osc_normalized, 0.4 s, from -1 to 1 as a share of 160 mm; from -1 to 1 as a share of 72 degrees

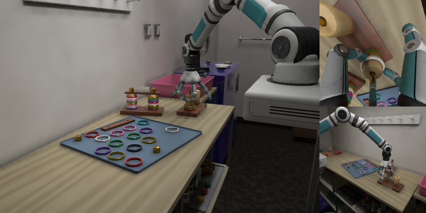R 544 -405 83, 0 -1 -100, -7 100 -1, 54, tips 0 -36 137, 99 -32 139, 20 28 135, -20 28 135, -99 -32 140. Base. Camera 36 965 443, 43 -86 -27, -89 -45 0

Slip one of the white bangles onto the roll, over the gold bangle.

[-0.002, 0.004, -0.148, 0.000, 0.000, 0.000, 0.50, 0.000, 0.000, 0.000, 0.000, 0.000, 0.000, 0.000, 0.000, 0.000, 0.000, 0.000, 0.000, 0.000, 0.000, 0.000, 0.000, 0.000, 0.000]
